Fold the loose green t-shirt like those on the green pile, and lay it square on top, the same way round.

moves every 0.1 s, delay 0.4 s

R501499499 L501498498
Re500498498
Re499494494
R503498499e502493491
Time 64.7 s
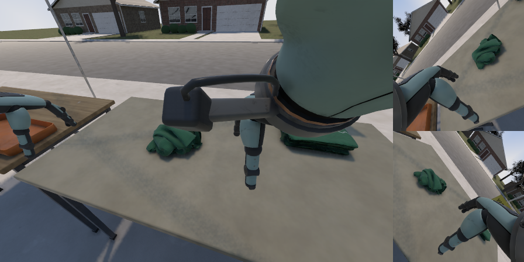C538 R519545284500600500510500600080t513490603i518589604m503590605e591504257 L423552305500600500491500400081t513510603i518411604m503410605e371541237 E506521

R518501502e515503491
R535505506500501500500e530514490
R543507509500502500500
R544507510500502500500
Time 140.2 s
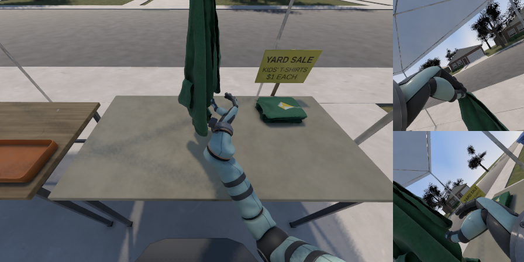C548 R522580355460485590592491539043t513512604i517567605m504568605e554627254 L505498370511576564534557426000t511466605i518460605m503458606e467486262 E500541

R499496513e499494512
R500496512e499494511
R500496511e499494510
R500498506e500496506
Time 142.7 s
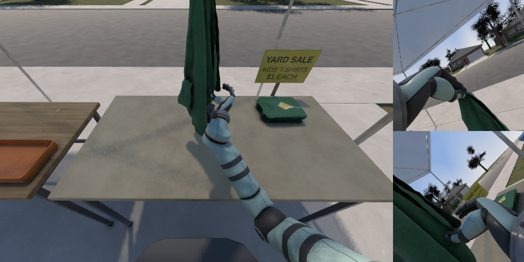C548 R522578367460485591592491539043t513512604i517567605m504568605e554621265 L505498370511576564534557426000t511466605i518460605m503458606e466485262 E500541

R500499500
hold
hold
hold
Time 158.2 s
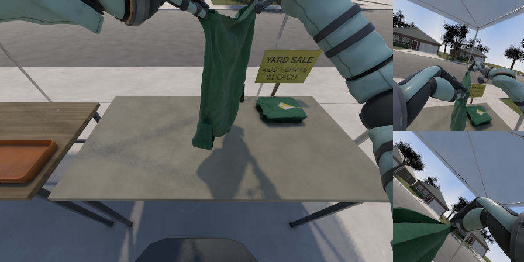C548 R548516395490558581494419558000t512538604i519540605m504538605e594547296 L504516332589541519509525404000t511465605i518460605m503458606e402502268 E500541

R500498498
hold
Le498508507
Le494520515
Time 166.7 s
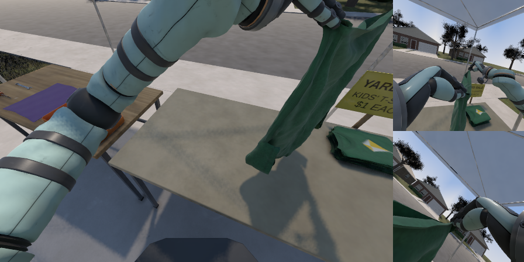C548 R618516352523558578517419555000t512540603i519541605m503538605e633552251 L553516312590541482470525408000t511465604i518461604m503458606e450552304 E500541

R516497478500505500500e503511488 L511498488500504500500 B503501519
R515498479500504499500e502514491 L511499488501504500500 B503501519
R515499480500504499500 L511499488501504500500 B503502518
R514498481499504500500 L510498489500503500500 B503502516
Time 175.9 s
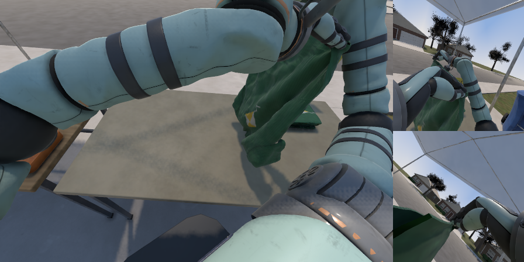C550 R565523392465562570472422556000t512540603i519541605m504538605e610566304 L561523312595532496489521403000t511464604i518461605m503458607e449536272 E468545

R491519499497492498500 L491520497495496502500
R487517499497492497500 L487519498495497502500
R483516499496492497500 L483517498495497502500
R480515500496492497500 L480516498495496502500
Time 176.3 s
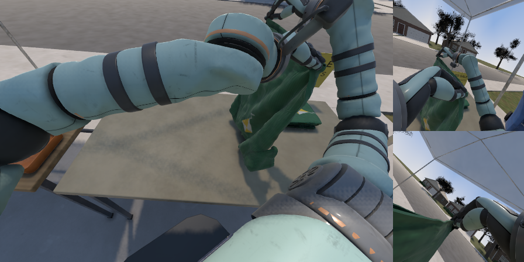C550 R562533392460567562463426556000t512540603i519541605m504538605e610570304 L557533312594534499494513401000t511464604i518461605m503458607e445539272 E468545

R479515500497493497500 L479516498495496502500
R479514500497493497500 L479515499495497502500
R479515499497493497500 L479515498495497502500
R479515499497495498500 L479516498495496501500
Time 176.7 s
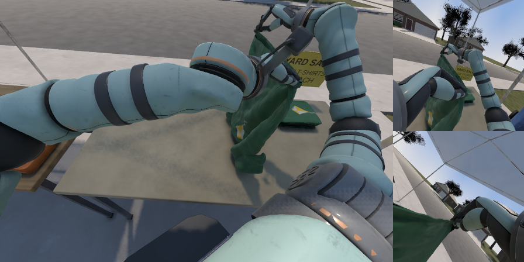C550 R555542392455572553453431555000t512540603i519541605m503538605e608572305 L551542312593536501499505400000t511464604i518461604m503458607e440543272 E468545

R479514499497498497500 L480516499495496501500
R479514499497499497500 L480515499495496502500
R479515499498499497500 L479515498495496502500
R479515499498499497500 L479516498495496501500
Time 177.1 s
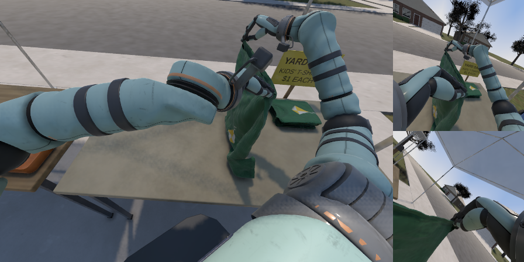C550 R546549393454577544445436553000t512540603i519541605m504538605e606572308 L542549312592538504505498400000t511464604i518461605m503458607e433547271 E468545

R479514499497499497500 L479516498495496501500
R479515499 L479515499495496502500
R479515499499500499500 L480515499495496502500
R479515499499500499500 L480516498495496501500
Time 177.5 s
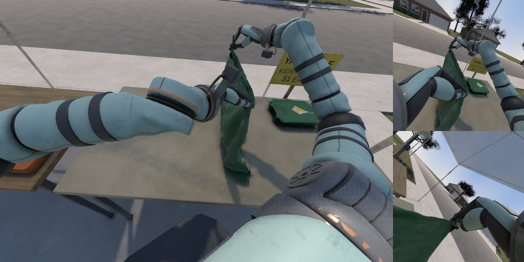C550 R537557393457581540441441555000t512540603i519541605m503538605e603573310 L533557312591540507512490401000t511464604i518461605m503458607e426551269 E468545

R479515499499499498500 L479516498495496501500
R479515499 L479516499495496501500
R479515499499499499500 L479515499495496501500
R479515499 L479515499495495501500
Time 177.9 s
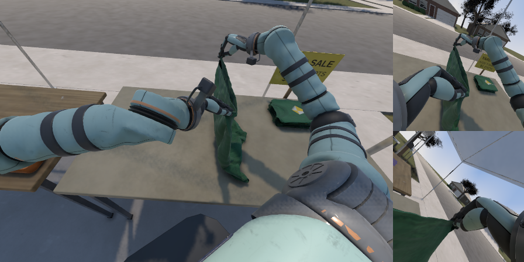C550 R528565393459583538439444556000t512541603i519541605m503538605e600574312 L524565312590543510518483403000t511464604i518461605m503458607e419555266 E468545

R479515499499500499500 L480516498495495501500
R479515499499500499500 L480516498495496501500
R479515499499499499500 L479515499495496501500
R479516500499499499500 L479515499495495501500
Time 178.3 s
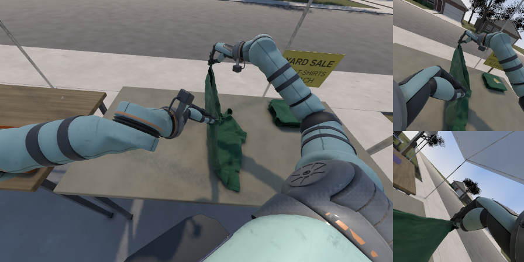C550 R519573394460585536437447556000t512541603i519541605m503538605e596577315 L514572313589544512525476406000t511464604i518461605m503458607e413558263 E468545

R479515500499499499500 L479515498495495501500
R479515499 L480516498495496501500
R479515499500500499500e481513504 L480516499495496501500
R480515499499500498500e481512504 L480516499495495501500
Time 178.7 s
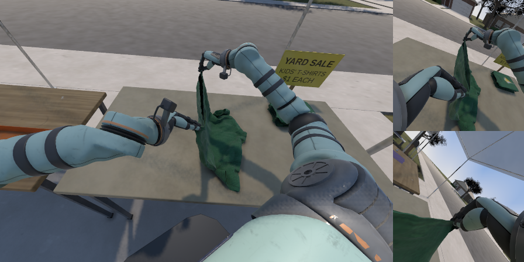C550 R510580394461586534436449557000t512541603i519541605m503538605e590581317 L505580313587547515532469410000t511464604i518461605m503458607e407561259 E468545

R481515499 L481515499495495501500
R483515499499499499500 L482515498495495501500
R483514499 L483516498495495501500
R483516499499500499500 L483516499496495501500
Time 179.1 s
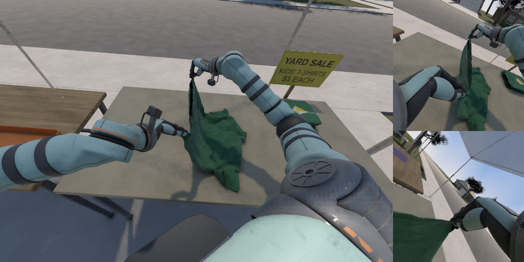C550 R500588394463587533435450557000t512541603i519541605m503539605e583586319 L496588313586549517538463416000t511464604i518461605m503458607e402564254 E468545

R483516499499500498500 L484516499496495500500
R483515499 L483515499495495500500
R483514499500499499500 L483515499495495501500
R484515499499499498500 L484516498495494501500
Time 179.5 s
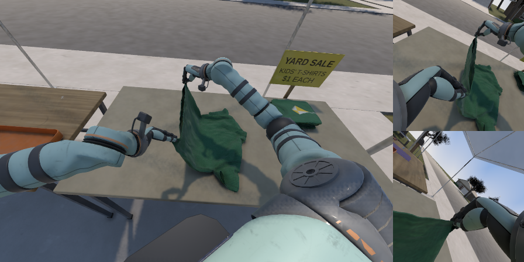C550 R493596394464588531433452557000t512541603i519541605m503539605e576590320 L488596313584551520545457422000t511465605i518461604m503458607e398566250 E468545

R484515499 L484516498495494500500
R483515499499500499500 L484515499496495500500
R483515499 L483515499496495501500
R483515500500499499500 L483516499495495501500
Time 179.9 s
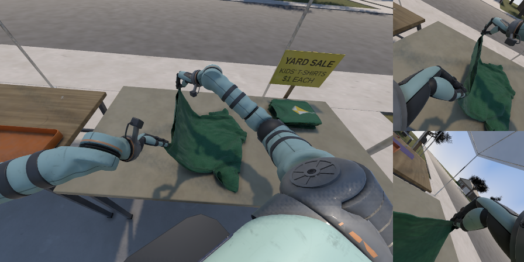C550 R485603394465589529432455557000t512541603i519541605m503539605e570593321 L481603313582553523551452429000t511464604i518461604m503458607e395569246 E468545

R483516499499499498500 L484516499495495500500
R484515499 L484515499496495500500
R484515499500500499500 L483515498496494501500e497501494
R484515499499499499500 L483516498495494501500
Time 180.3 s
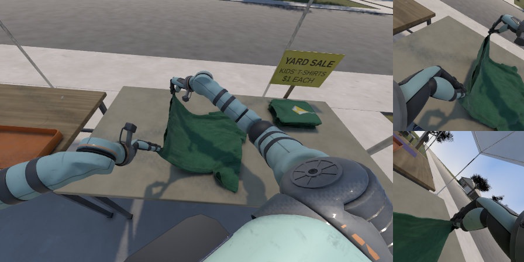C550 R478611395467590527431457558000t512541603i519541605m503539605e563595321 L474611313579555526557447437000t511464604i518461604m503458607e393572243 E468545

R484515499499499499500 L484516499495495500500
R483515499500500499500 L484516499495495500500
R483515500499500498500 L484515499496494500500
R483515500 L484515499496494500500
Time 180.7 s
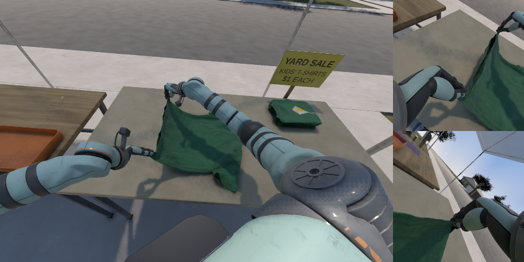C550 R471619395468591526429459558000t512541603i519541605m503539605e556597321 L466619313577557529562443446000t511464604i518461604m503458607e392574240 E468545

R484515499500500499500 L483515499495494501500
R484515499500499499500 L483516499495494501500
R484515499499499499500 L484516499496494500500
R484515499499500498500 L484515499496495500500
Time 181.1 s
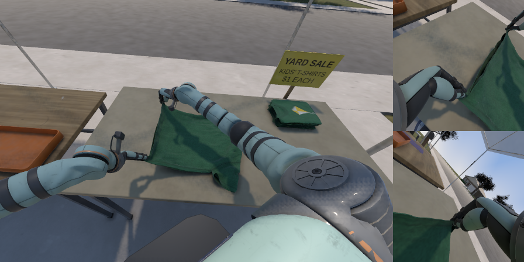C550 R463627396470592524428462558000t512541603i519541605m503539605e547597321 L459627314575559531566439456000t511464604i518461604m503458607e391576237 E468545

R484515499499500498500 L484515499495495500500
R483515499 L484516499495494500500
R485513499499500499500 L486514499496494501500
R492506498 L492508499
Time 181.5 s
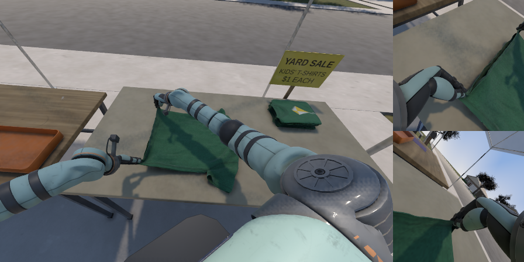C550 R456635396471593523427463557000t512541603i519541605m503539605e538595320 L451635314572561533570437466000t511464604i518461604m503458607e390578235 E468545

R498500497
L500498499500500500500
L501498499
hold
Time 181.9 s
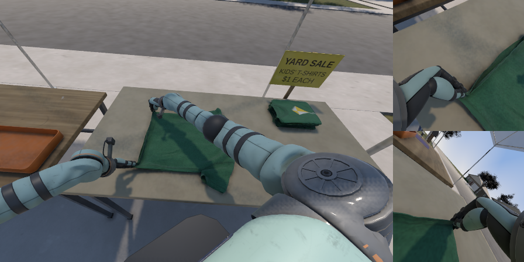C550 R449642396473594521426466558000t512541603i519541605m503539605e523589319 L445642314569564534572435476000t511464604i518461604m503458607e390580234 E468545

hold
L500499500
R502497497
L501498500
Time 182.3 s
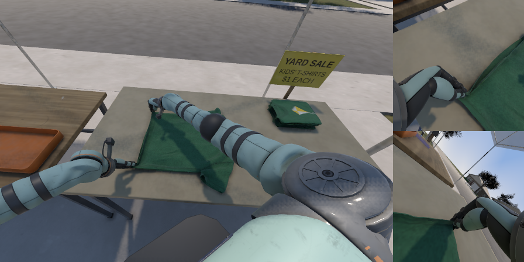C550 R448642396473594521426466558000t512541603i519541605m503539605e521588319 L444642314569564534572435476000t511464604i518461604m503458607e390580234 E468545

hold
hold
hold
R501500497t505528482i495477486m501489493
R501502497t503509494i498493496m500503498
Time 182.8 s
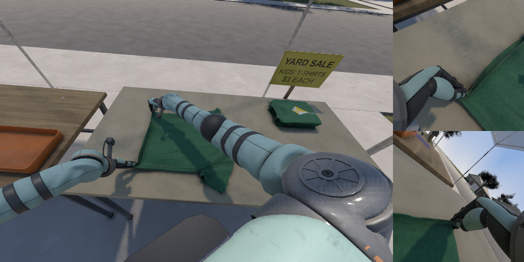C550 R449642396473594521426466558000t512541603i519541605m503539605e521588319 L445642314569564534572435476000t511464604i518461604m503458607e391580234 E468545

R502501497t501483502i500516502m500521501
R502500497t501471502i501526501m500524501
Rt500468502i500523500m500526500
Rt500479500i498517498m500515499
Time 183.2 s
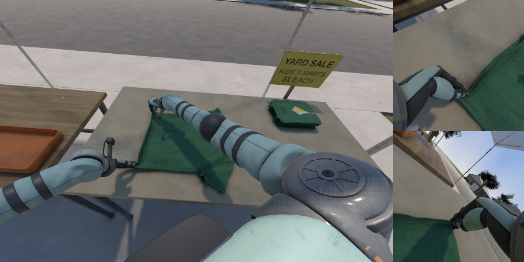C550 R449643396473594521426466558000t512541603i519541605m504539605e521588319 L445642314569564534572435476000t511464604i518461604m503458607e391580234 E468545

Rt500492499i498506499m500506499
hold
R502497497t500499500
R502496497i500499500
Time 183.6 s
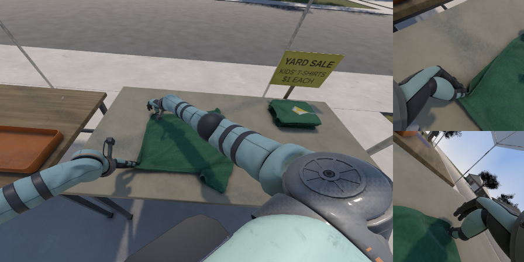C550 R449644396473594521426466558037t513515605i519564606m503565606e519587318 L445642314569564534572435476000t511464604i518461604m503458607e391580234 E468545

hold
hold
Rt500501500
hold
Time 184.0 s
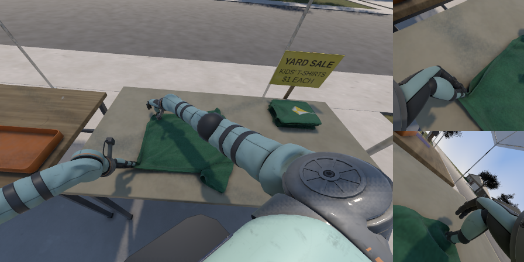C550 R449644396473594521426466558044t513511604i517568605m503568605e519587319 L445642314569564534572435476000t511464604i518461604m503458607e391580234 E468545

R501495498
R501490497
R502485496
R502483496
R502482496
R501482496
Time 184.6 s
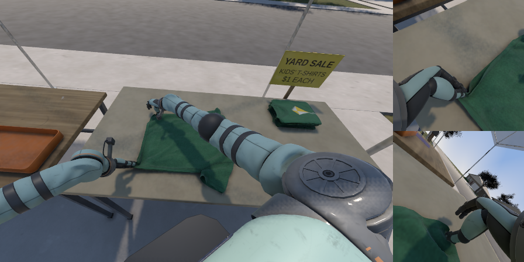C550 R449644396473594521426466558043t513511604i517567605m503568605e519587319 L445642314569564534572435476000t511464604i518461604m503458607e391580234 E468545

R502483496
R509483493
R517482490
R520482489
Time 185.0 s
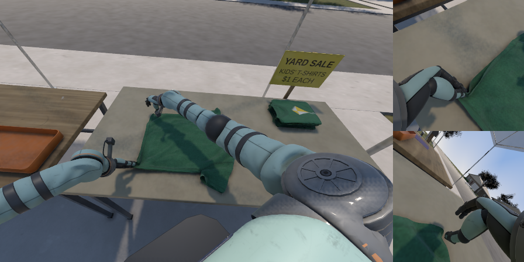C550 R449637396473594521426466558043t513511604i517567605m503568605e526590320 L444642314569564534572435476000t511464604i518461604m503458607e390580234 E468545

R520483490
R520483490
R519483489
R519483489
